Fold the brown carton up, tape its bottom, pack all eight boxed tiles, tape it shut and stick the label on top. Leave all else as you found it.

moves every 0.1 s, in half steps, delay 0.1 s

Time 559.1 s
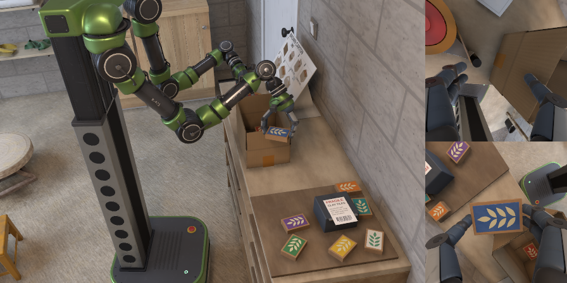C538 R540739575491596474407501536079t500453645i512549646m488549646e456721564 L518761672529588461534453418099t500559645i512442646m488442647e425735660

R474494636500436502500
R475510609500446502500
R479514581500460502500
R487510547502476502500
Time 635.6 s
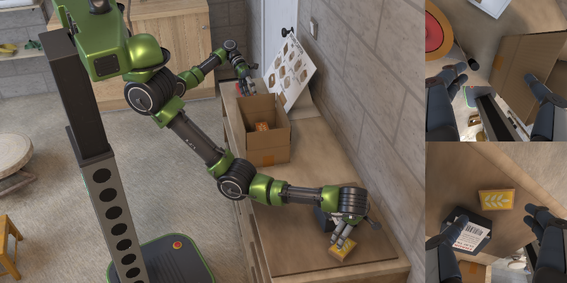C538 R583772475489599512430501429097t500442645i512557647m488557647e498723492 L520760671528588461532453418099t500559645i512442646m488442647e433731654

hold
hold
hold
hold
hold
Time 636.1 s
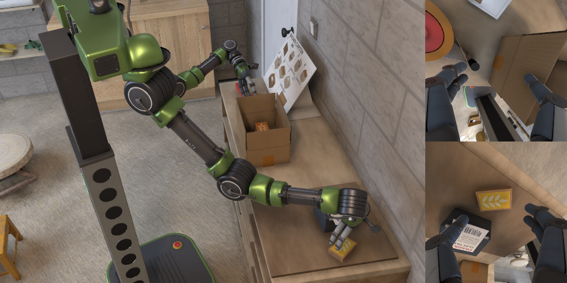C538 R583772474488599512429500430097t500442645i512557647m488557647e498723492 L521760672528588461532453418099t500559645i512442646m488442647e433731654

R496498503
hold
R496496503
R496496503
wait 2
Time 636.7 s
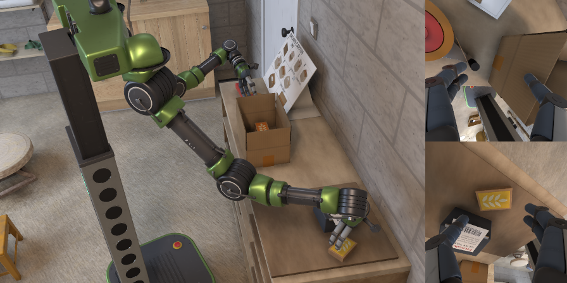C538 R583772475488599512429500430097t500442645i512557647m488557647e498724492 L521760672528588461532453418099t500559645i512442646m488442647e433731654

hold
R496520503t500502500i500499500m500499500
R496544503t500506501i500496501m500496501
R497568505t500502500i500499500m500499500
R499578504t500506500i500496500m500495500
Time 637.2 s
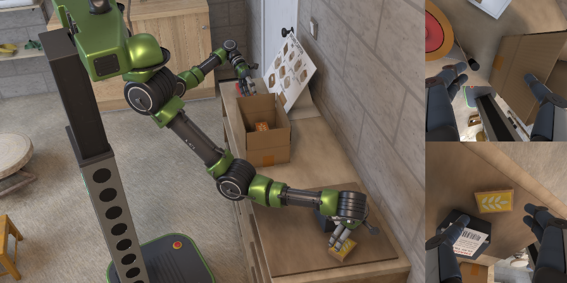C538 R582777475488599512429500430093t500445646i512555647m488555647e498724492 L520760672528588461532453418099t500559645i512442646m488442647e433731654

R498572502t500501500i500500499m500500499
R498558500t500506500i500496500m500496500
R496534501i500496500m500495500
R496516501i500495500
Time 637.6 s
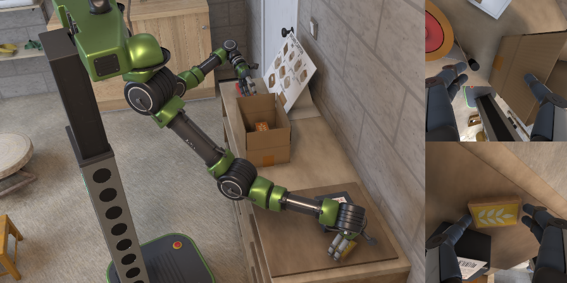C538 R583789475488598512429500430086t500449646i512553647m488552647e499723492 L521760672528588461532453418099t500559645i512442646m488442647e433731654

Rt500499500i500496500m500495500
Ri500496500m500501500
Rt500506500m500496500
Rt500516499i500490500m500489500
Rt500524497i500484499m500483499
R498494500t500521498i500483499
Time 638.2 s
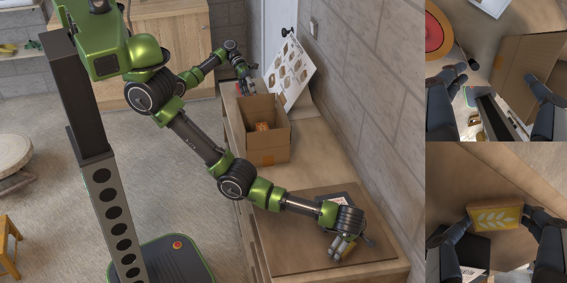C538 R583790475488599512429500430080t500452646i512549647m488549647e498723492 L520760672528588461532453418099t500559645i512442646m488442647e433731654

R496474499t500519498
R497448492t500515499i500487500m500486500
R496412487t500513500i500489500m500488500
R496388487500498500500t500511500i500490500m500490500
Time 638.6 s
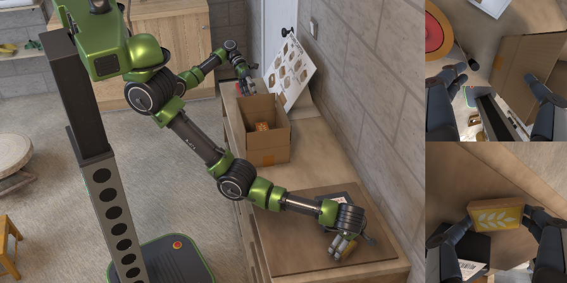C538 R583787475488599512429500430078t500453645i512549647m488549647e498724492 L521760672528588461532453418099t500559645i512442646m488442647e433731654

R501382504495486495500t500510500
R509394533490470487500
R523426577478442477500
R533456616470418466500
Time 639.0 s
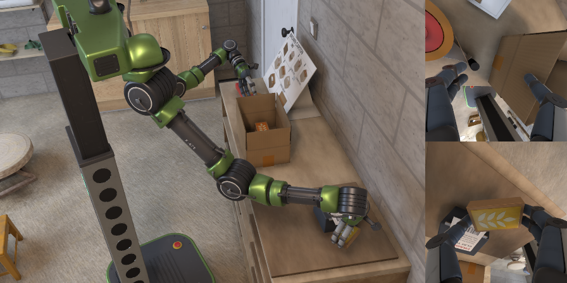C538 R583769475491599509434500425079t500452645i512549647m488549647e498724492 L520760671528588461532453418099t500559645i512442646m488442647e433731654

R541470639463402459500
R544468647460394454500
R542462645459392450500
R540454643459392450500
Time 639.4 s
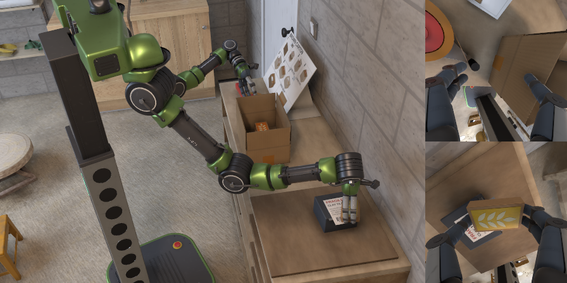C538 R591762495513599489479492403079t500452645i512549647m488549647e498727504 L521761672527588461532453418099t500559645i512442646m488442647e433731654

R537448640459394448500
R533442638459394448500
R529438637459394448500
R523434638457392448500
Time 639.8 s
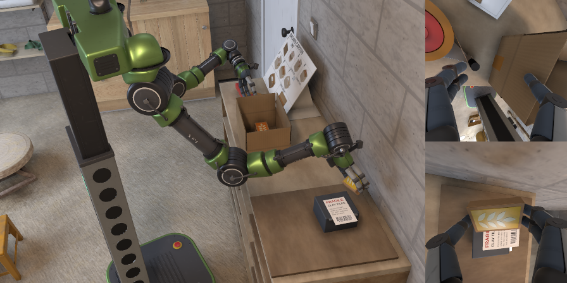C538 R599754519551585486534466412079t500452645i512549647m488549647e495731516 L520760672528588461532453418099t500559645i512442646m488442647e433731654

R515432639455392449500
R505430641453394451500
R493434641452394453500
R483438641450394454500
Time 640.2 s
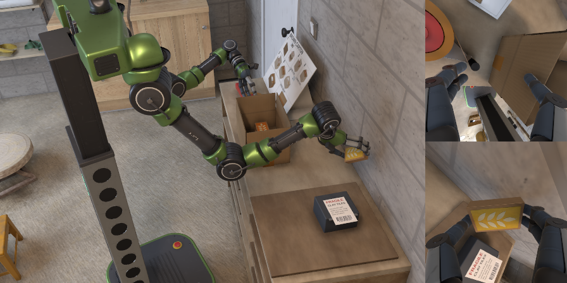C538 R603743543576565508561433458079t500452645i512549647m488548647e493732524 L520761672528588461532453418099t500559645i512442646m488442647e433731654

R470444639448392456500
R460452636446392458500
R451460634445392460500
R443468631443394463500
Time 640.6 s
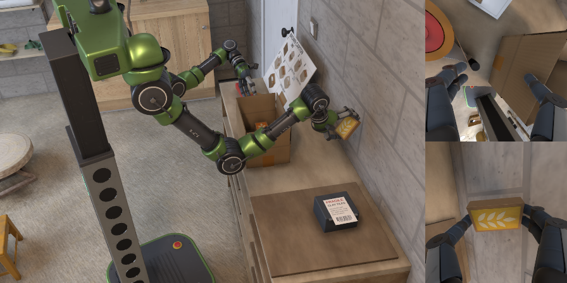C538 R599733567576551540548414518079t500452645i512549647m488548647e492732531 L520761672528588461532453418099t500559645i512442646m488442647e433731654

R432478627442394465500
R423488622440394467500
R416496617438394470500
R409504614438394470500
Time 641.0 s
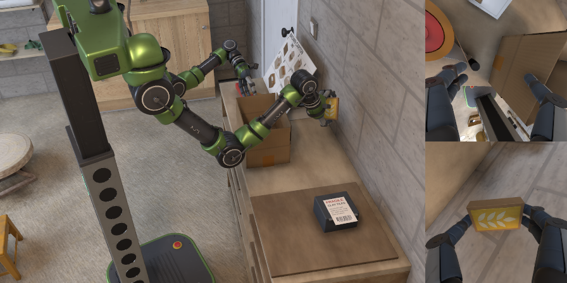C538 R589729590554555563504423564079t500452645i512549647m488548647e491731540 L520761672528588461532453418099t500559645i512442646m488442647e433731654

R400510610437394472500
R394514607437392474500
R385518604437392474500
R381520605439392474500
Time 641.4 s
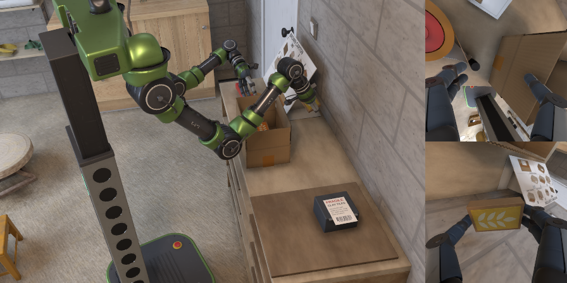C538 R572731610523573564448454572079t500452645i512549647m488548647e488730549 L520761672528588461532453418099t500559645i512442646m488442647e433731654

R375522604441394475500
R371522602443396475500
R374520594450404478500
R382518584458414479500
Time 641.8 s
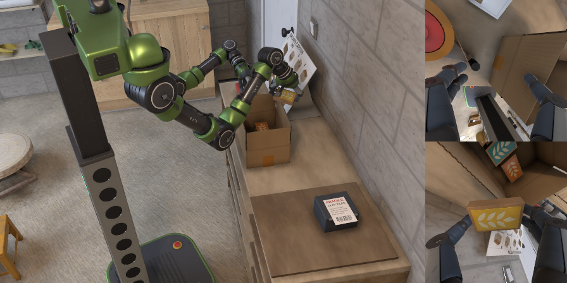C538 R551735627501591541408485536079t500452645i512549647m488548647e482729560 L520761672528588461532453418099t500559645i512442646m488442647e433731654

R404514567469432483500
R427510549478448487500
R456504528487470494500
hold
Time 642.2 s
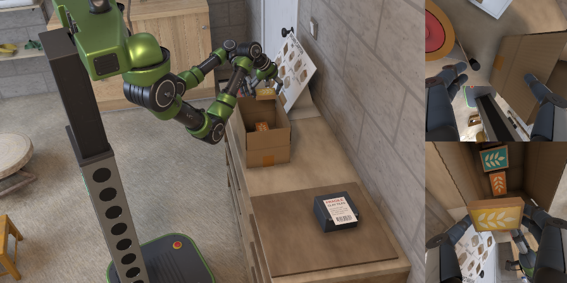C538 R534738640498598520400499495079t500452645i512549647m488548647e474729567 L520761672528588460531453418099t500559645i512442646m488442647e433731654

hold
hold
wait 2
R499498494
R501498494
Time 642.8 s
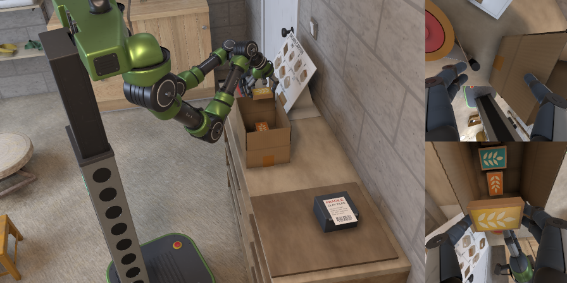C538 R531739641498598517401500489079t500452645i512549647m488548647e473728569 L520761672528588460532453418099t500559645i512442646m488442647e433731654

hold
hold
hold
R497522496 Lt500504500i500496500m500496500
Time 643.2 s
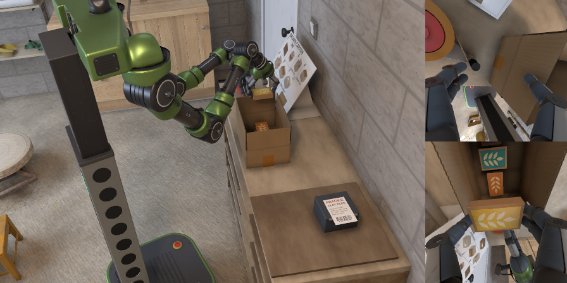C538 R531739641498598517401500489079t500452645i512549647m488548647e473728568 L520761672528588460532453418099t500559645i512442646m488442647e433731654

R497548496 Lt500511500i500489500m500488499
R497588494 Lt500515501i500486501m500485500
R497614494 Lt500511500
R499632494 Li500494500
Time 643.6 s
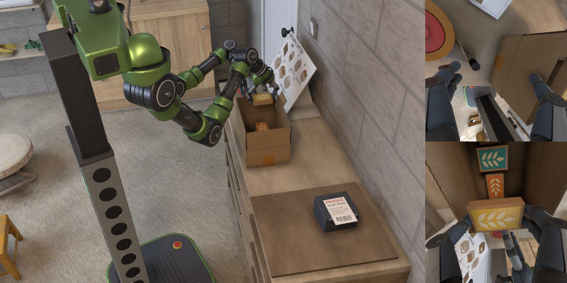C538 R531748641498598517401500489079t500452645i512549647m488548647e471731566 L520761672528588460532453418124t500571646i512430647m488429647e433731654

R497638494 Lt500504499m500499500
R497624494 Lt500504499
R497602496 Lt500504499
R497574496 Lt500504499
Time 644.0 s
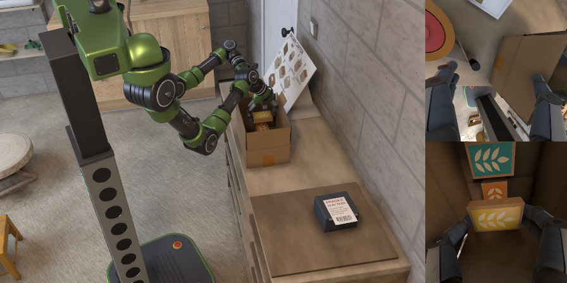C538 R531771641498599517401500489079t500452645i512549647m488548647e467735560 L520761672528588460532453418126t500574646i512427647m488426647e433731654

R499556496t500508500i500492500m500492500
R499534496t500503500i500497500m500497500
Rt500499500i500501500m500501500 Lt500502499
Rt500498500i500502500m500502500 Lt500501498
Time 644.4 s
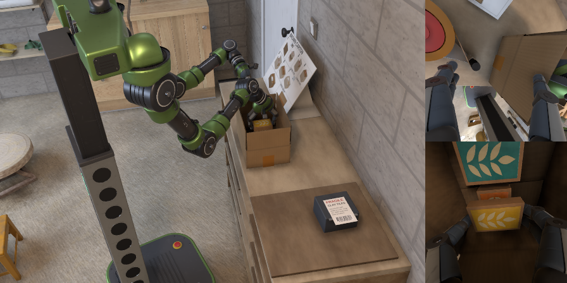C538 R531780641498598517401500489080t500451645i512549647m488549647e466737558 L520761672528588460532453418126t500576646i512427647m488426647e433731654

Rt500497500i500504500m500504500
hold
Ri500502500m500502500 Lt500501499
Rt500498500i500499500
R498494498t500497500i500501500 L499494496
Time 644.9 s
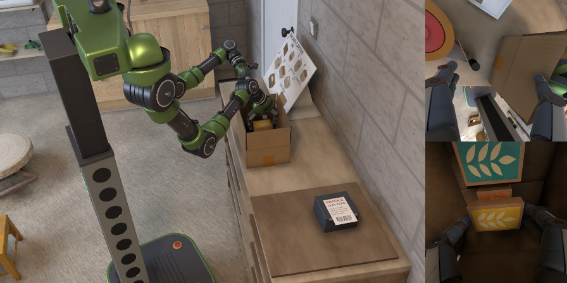C538 R531780641498598517401500489087t500448645i512552647m488552647e466737558 L520761672528588460532453418126t500576644i512427647m488426647e433731654

R498478498 L497476496
R500456498i500501500 L497454496t500500501
R500426498m500501500 L497438496
R499400496 L499438496
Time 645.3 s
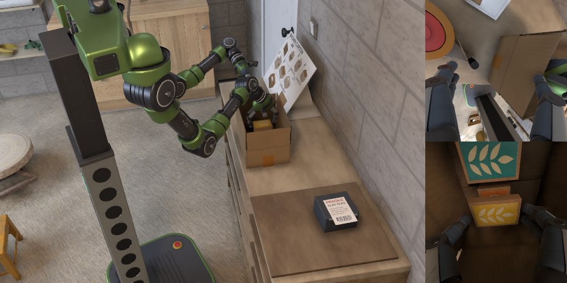C538 R531776641498598517401500489089t500446645i512553647m488552647e466737558 L520756672528588461531453418126t500576645i512427647m488426647e433731654

R499378496 L500456498t500499501
R499366496 L500476498t500499500
R500366498
R498378498498500500500
